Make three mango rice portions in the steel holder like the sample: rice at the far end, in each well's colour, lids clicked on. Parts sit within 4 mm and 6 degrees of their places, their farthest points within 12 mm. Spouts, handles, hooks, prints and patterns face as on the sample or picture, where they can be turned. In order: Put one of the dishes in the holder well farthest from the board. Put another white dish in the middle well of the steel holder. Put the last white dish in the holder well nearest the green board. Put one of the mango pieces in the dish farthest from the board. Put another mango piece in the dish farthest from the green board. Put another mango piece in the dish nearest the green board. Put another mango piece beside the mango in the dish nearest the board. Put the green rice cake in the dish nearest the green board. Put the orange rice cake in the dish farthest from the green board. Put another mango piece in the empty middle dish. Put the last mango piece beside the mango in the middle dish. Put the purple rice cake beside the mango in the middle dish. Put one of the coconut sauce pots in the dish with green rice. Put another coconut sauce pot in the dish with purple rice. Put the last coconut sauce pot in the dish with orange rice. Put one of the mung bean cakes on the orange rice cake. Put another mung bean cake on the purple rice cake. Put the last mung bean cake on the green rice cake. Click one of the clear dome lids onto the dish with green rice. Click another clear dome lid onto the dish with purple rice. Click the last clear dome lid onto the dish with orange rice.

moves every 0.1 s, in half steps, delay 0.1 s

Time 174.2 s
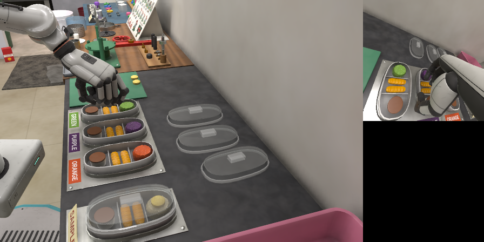C532 R438618468501600503599500487025t523533656i524599657m509562606r486557594l470555584e319528411

R488500568502484499500t501499499
R490500569500484500500t500499500
R492500568500482500500
R492500568502482499500t499500500
R490502569502482499500
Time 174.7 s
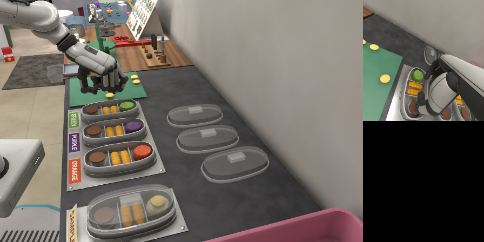C532 R435618487502600502600498503027t524533655i523600656m509562606r486557594l470555584e327526411

R489510567500484500500
R491516567502484499500
R492524564502482499500
R494534557502482499500
R493542551502484499500
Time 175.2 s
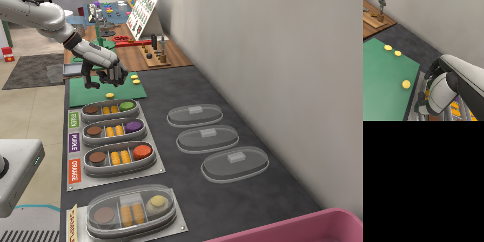C532 R432622506502600501598497520027t523533655i523600656m509562606r486557594l470555584e337524417

R494542542502486499500
R495538530501488497500
R499522513
hold
R500498496503500501500
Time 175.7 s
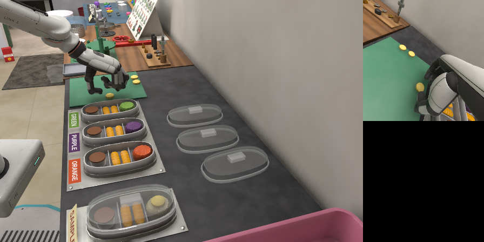C532 R431632515504600501596496529027t523533655i523600656m509562606r486557594l470555584e344522424

hold
hold
hold
hold
R499510498
R499520498
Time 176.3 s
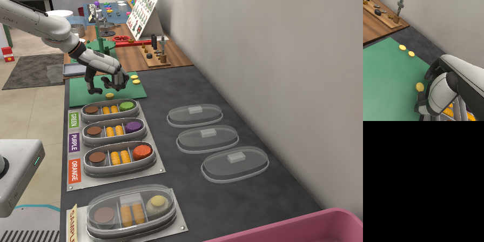C532 R431632514503600502596497529027t523533655i523600656m509562606r486557594l470555584e343523424

R499524498
R499520498t500505500i500498500
R499514498t501510500i501492500
R499506498t501513500i501489501
R499502498t501510500i502489501
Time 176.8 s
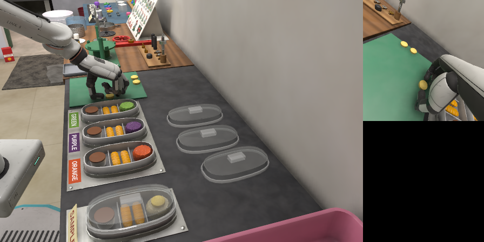C532 R431637514503600501596497529018t524539655i524595656m509562606r486557594l470555584e345522426

Ri501494500
Rt500494499i500499499m500500499r500500499
Rt500495498i500498498m500500496r500500496l500501497
Rt500496499m500499495l501500496
Rt500502500i500496499m500500495r500500496l501501496
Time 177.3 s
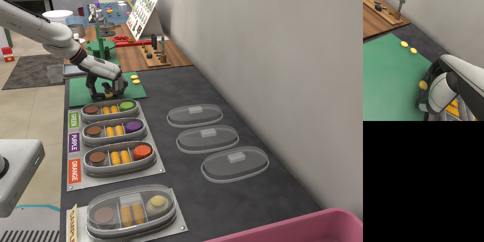C532 R431637514503600501596497529015t524540654i525590656m509562603r486557592l470556582e345522426

Rm500500495r500500496l501501497
Rt500503500m500500496r500500496l500501497
Ri500497500m500500496r500501496l500501497
R499498498m500501497
R499482498t500503500r499502498
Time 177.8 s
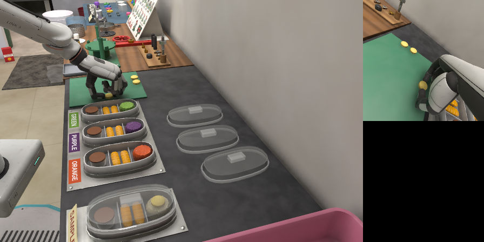C532 R431637514503600501596497529013t524541654i525588656m509562596r486558586l470558577e345522426

R501464497i500497499r499502498l500500499
R507448486
R515444468499500498500
R527456441t501504499i501496499m500500499
R538472419
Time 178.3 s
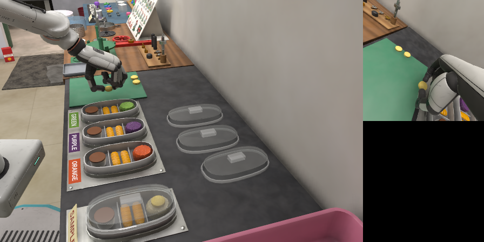C532 R433626510504600501596496529012t524541655i525587656m509562595r486559584l469558576e341523421

R542488409
R543496406499500498500
R543498406
R543500406
R543498406499500498500
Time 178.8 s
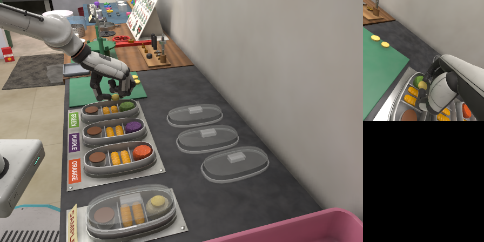C532 R446624482504600502595496530011t525542655i525586657m509562594r486559584l469558576e329525418

R543500406
R543500406498500496500
R543500406
R543500406
R545500405
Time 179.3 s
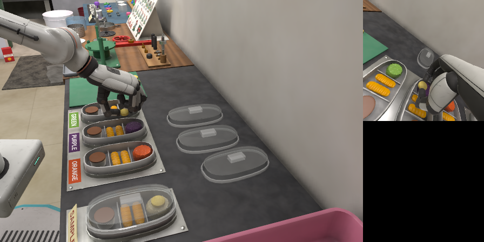C532 R458624457505600503595494530011t525542655i525586657m509562594r486559584l469558576e329524426

R544500408497502497500
R541502407
R543502406
R541504411
R533508430
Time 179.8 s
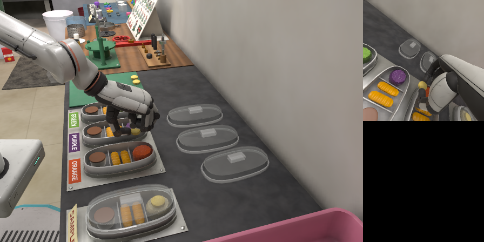C532 R470624431506600503595494529011t525542655i525586657m509562594r486559584l469558576e342522429

R523510451499500498500
R511506474
hold
R498498501497500499500
hold
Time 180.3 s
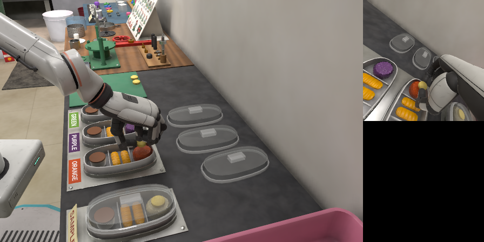C532 R473626424506600503595493529011t525542655i525586657m509562594r486559584l469558576e346522428

R498502501
R498508501
R498514501
R498516501
R497514499t500502499i500498499
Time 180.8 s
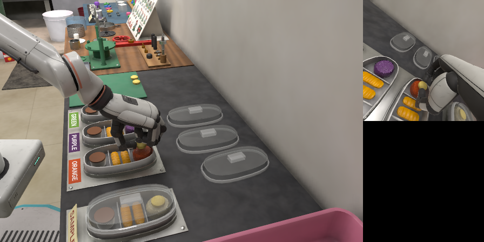C532 R473628425506600502595493529011t525542655i525586657m509562594r486559584l469558576e347522428

R499510498t500501500i500499500
R500506500t500499500i500501500
Rt500499500
Rt500498500i500502500
Rt500497500i500503500
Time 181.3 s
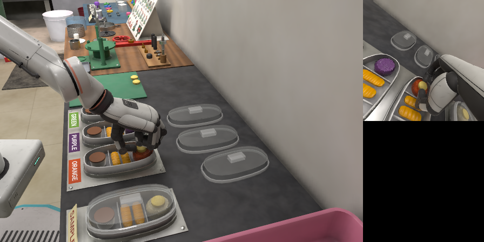C532 R473630425506600502595493530013t524541655i525588657m509562594r486559584l469558576e348522428

Rt499494500i499508500m500500502r500499502l500500501
Ri499508500m500499506r500499503l500499502
Rt500498500m500500508r500501505
Rm500500508r500501505l500500502
Rt500501500r500501504l501500502
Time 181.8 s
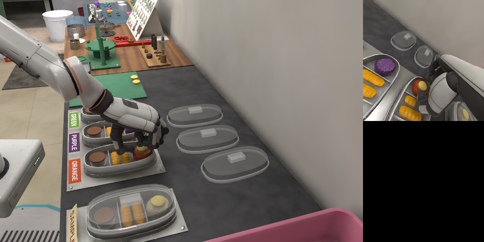C532 R473630425507600502595493530023t524535655i524597657m509562602r486559589l469557578e348522428

R499498498m500500503r500500503l501500502
R499488498r500499502l500500502
R498476505t500498500i499502499l500500502
R494476531t500497500i499503499r500499501l500500502
R488486559r500499501l501500502
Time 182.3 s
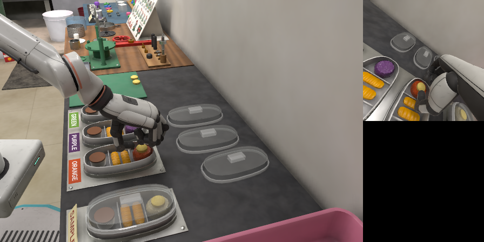C532 R473627426507600502595493529023t524535655i524598656m509562605r486559592l469557581e347522428

R482494586r500499501l501500502
R480496602r500499501
R479498609r500499501l500499501
R479498609501500502500l500499501
R479498609
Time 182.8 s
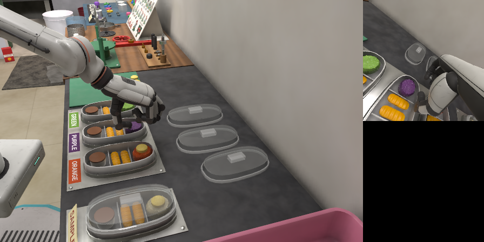C532 R468626451506600501595494530027t524533655i523600656m509562605r486557594l469556584e340523428

R479498609
R479500609l501500501
R480498608503500501500
R480498608
R479500609
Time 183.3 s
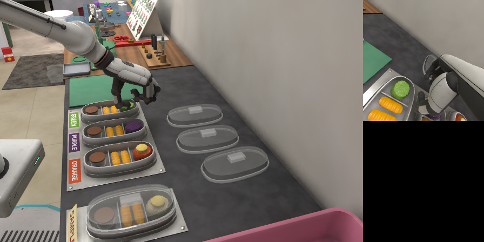C532 R463626482506600500595494529027t524533655i523600656m509562605r486557594l470556585e342523426

R479500609
R478500607503500503500
R480500606
R480500608
R479500604
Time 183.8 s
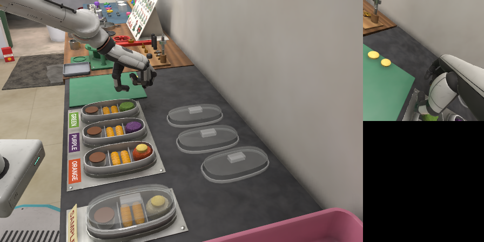C532 R457626512505600500596495529027t524533655i523600656m509562605r486557594l470556585e352523432

R479500604
R480500606
R480500606501498502500
R480506606
R481514599503500501500
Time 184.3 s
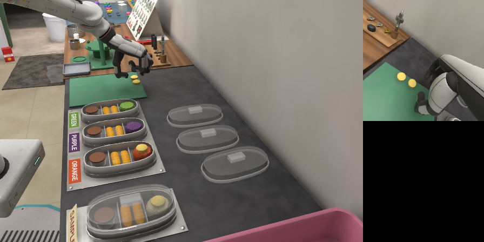C532 R452627542504600500595496530027t524533655i523600656m509562605r486557594l470556585e361526447

R485524578
R491526550
R494518522
hold
hold
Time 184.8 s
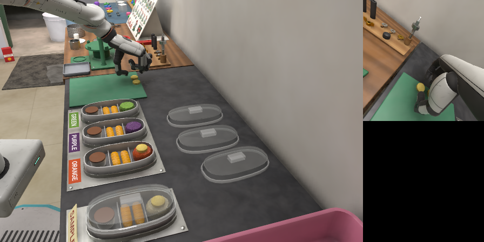C532 R449632558504600500596496529027t524533655i523600656m509562605r486557594l470556585e366531460

R501498497
R499500498
R498508496
R500518494
R500522496
